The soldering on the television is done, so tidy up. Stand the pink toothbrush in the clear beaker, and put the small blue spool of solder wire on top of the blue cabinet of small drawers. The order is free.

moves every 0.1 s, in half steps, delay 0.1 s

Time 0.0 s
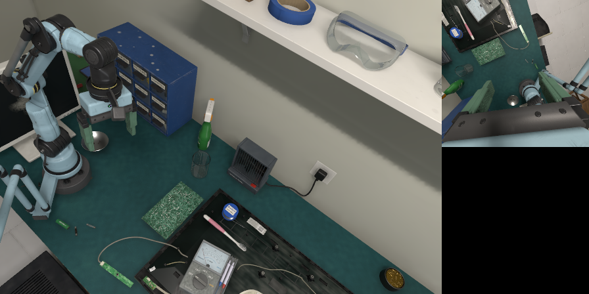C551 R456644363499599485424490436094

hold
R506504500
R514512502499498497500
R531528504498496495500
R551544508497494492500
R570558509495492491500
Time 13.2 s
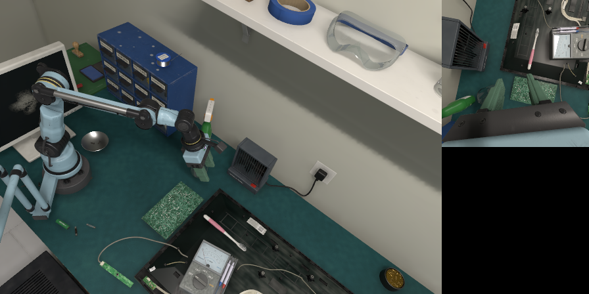C551 R522696375538592488471500404047

R548564420501520503493
R549566423501522503500
R550568426501522503500
R550572432499520502500
R551574439499520502500
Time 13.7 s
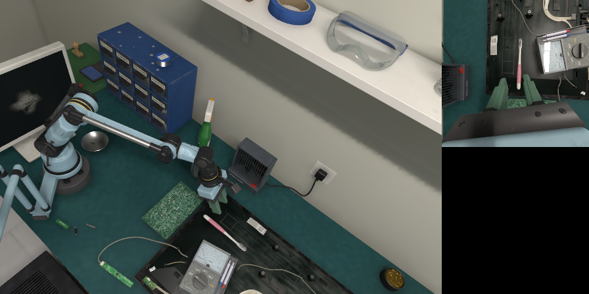C551 R535713355533593482453500412033

R549574449502522501500
R545572458502520501500
R537562472502514501500
R528550484500510500500
R521534491
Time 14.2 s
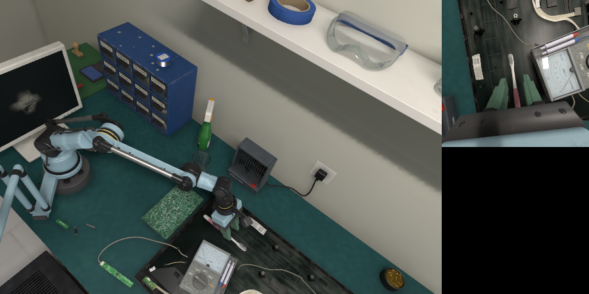C551 R547731343528593478439500421033

R514522497
R507510499
hold
hold
hold
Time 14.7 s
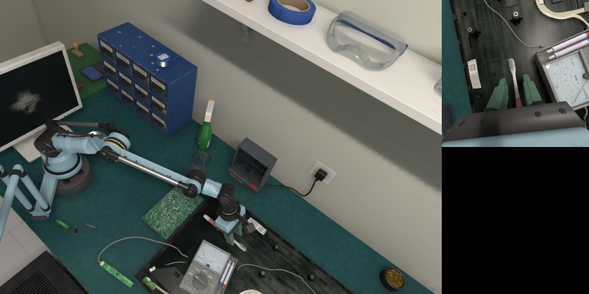C551 R550736341528593477437500422033

R503512499500500500496
R508526497500500500492
R510530498
R507524499
R504514500
hold
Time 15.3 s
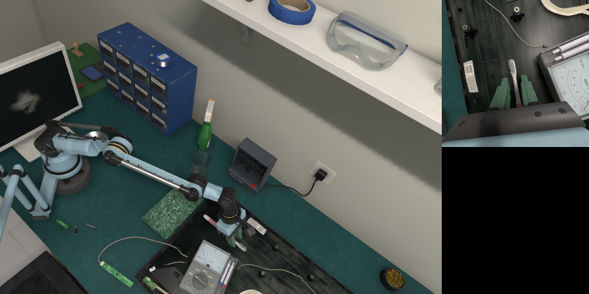C551 R551741341528593477437500422025

R500500500
R500500500500500500474
hold
hold
hold
hold
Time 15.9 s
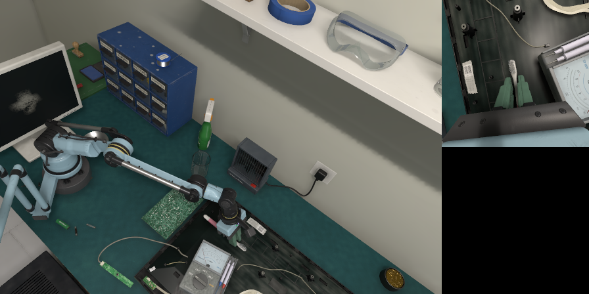C551 R552742341528593477437500422008

hold
R500498500
R500492500
R499484502
R498470504
R496458509
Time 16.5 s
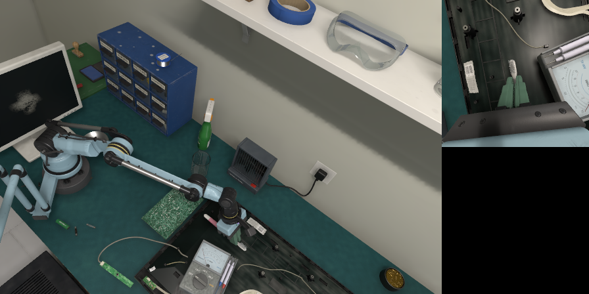C551 R552741341528593477437500422006

R492448518
R489446526
R488456523
R491472516
R496486509
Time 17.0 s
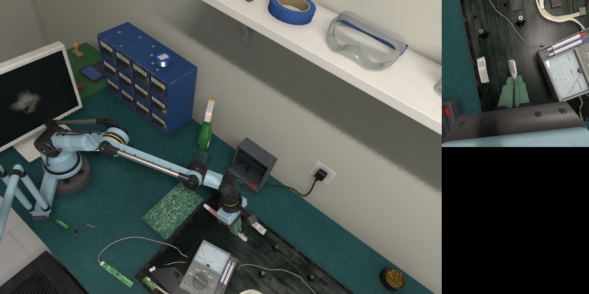C551 R550729345528593477437500422006

hold
hold
hold
R498492506497500497500
R497480512493500491500
R494462526489498480500
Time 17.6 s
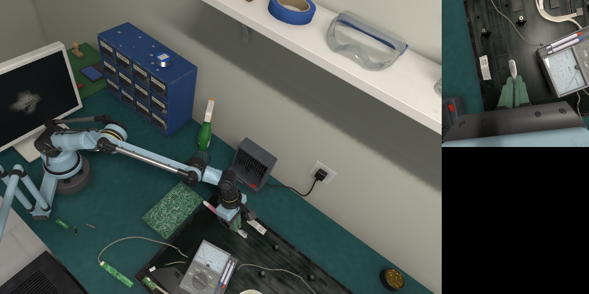C551 R549726347529593477437500422006

R489446537484496472500
R484432550481496468500
R480422559479498467500
R478420563479498467500
R478424564479496467500
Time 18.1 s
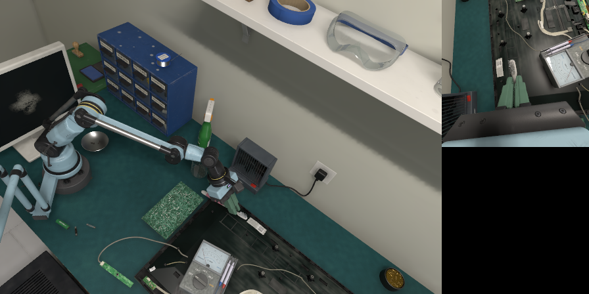C551 R546712357550579465439503420006

R476428568479496467500
R475430572479496467500
R472436577479498467500
R471444581481498468500
R469458587481496468500
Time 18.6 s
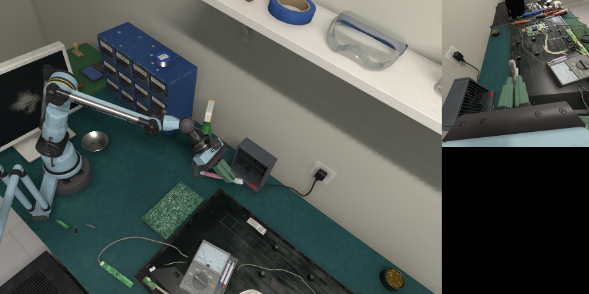C551 R539693375571554454443505418006

R468470588479496467500
R464484591479496467500
R464494591479498467500
R468502582479498467500
R474508569481498468500
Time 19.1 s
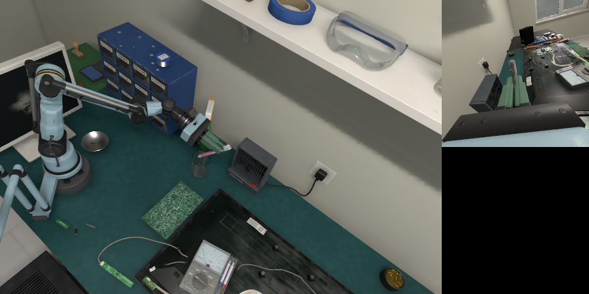C551 R530687398584522450447506415006

R482512544487498475500
R491514522491498485500
R497510507
R499504502499500497500
R500502500
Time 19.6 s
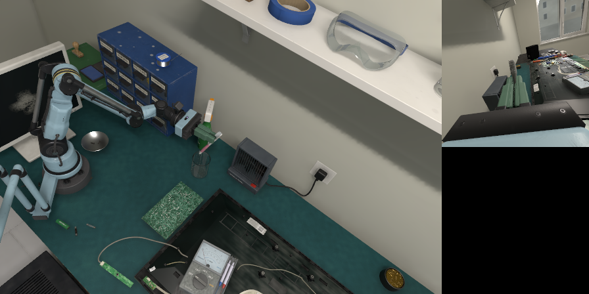C551 R526689409586501450450505414006

R502502501500500500500
hold
R500506500
R498516499
R497536501
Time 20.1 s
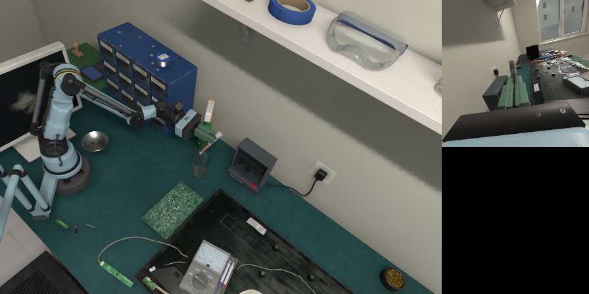C551 R526690409586500450450506414006

R497562503
R497580503
R497584503
R497578503
R497564501
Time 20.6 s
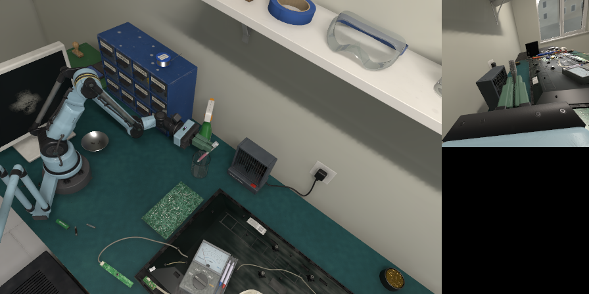C551 R525705410587500450450506414006

R497548501
R497530501
R500516500
hold
R500502500
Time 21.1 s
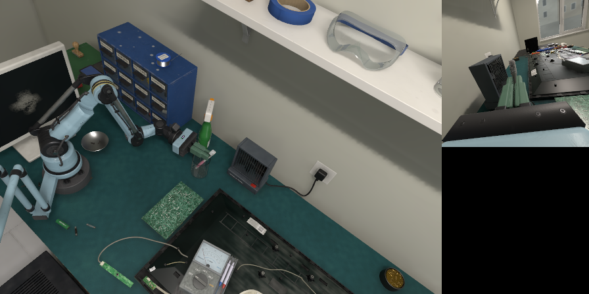C551 R525716410586500450450506414006

hold
hold
R500500500500500500527
hold
hold
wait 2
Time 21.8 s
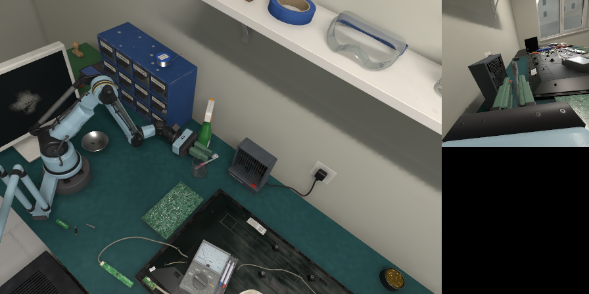C551 R525717410586500450450506414025

hold
R499498502
R491492507499496502500
R478484517500490504500
R457464532503480508500
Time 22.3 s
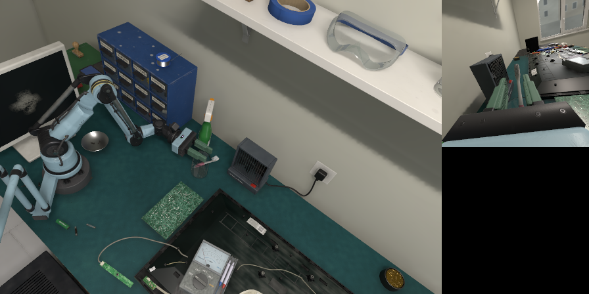C551 R523716411587501451451505413033

R440446545506474511521
R437440543505472513500
R443440539505474513500
R455448531504478510540
R467460523503482508540
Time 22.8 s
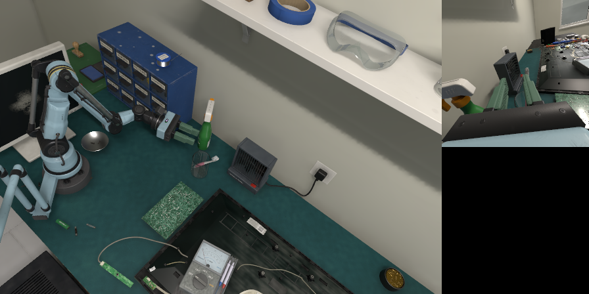C551 R509702421595512471471505405037

R481474514501490503530
R493488506500496500500
hold
hold
hold
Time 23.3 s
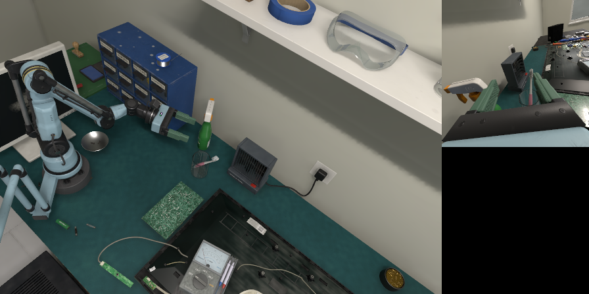C551 R506698423596515478477505403074

hold
hold
hold
hold
hold
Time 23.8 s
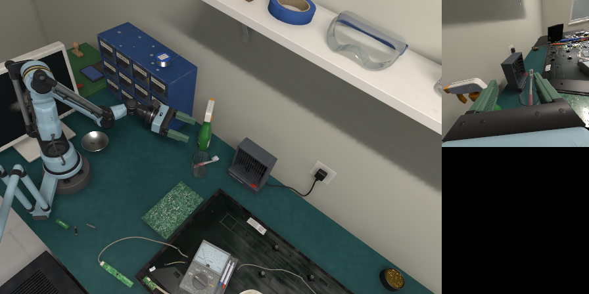C551 R506698423596515478477505403074

hold
hold
hold
hold
hold
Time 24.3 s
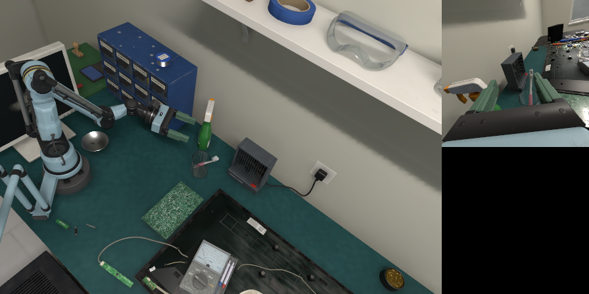C551 R506698423596515478477505403074

done
